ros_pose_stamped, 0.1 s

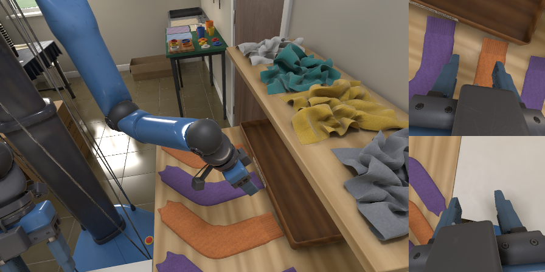R 458 -42 254, 46 -8 -88, -17 -99 0, 54. L 504 407 175, 16 44 -88, 94 -34 0, 54. Base. Camera 754 111 668, -63 43 -65, 62 78 -8
right_pose: {position: {x: 0.4579, y: -0.0422, z: 0.2538}, orientation: {x: 0.967, y: -0.084, z: 0.240, w: 0.020}}
right_gripper: {position: 0.0540}
left_pose: {position: {x: 0.5039, y: 0.4073, z: 0.1746}, orientation: {x: -0.796, y: -0.555, z: -0.198, w: 0.141}}
left_gripper: {position: 0.0538}
base: {forward: 0.0000, left: 0.0000, turn_left: 0.000}

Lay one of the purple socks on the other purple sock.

right_pose: {position: {x: 0.4579, y: -0.0417, z: 0.2539}, orientation: {x: 0.967, y: -0.084, z: 0.240, w: 0.020}}
left_pose: {position: {x: 0.5038, y: 0.4078, z: 0.1743}, orientation: {x: -0.796, y: -0.555, z: -0.199, w: 0.140}}
base: {forward: 0.0056, left: -0.0048, turn_left: -0.059}
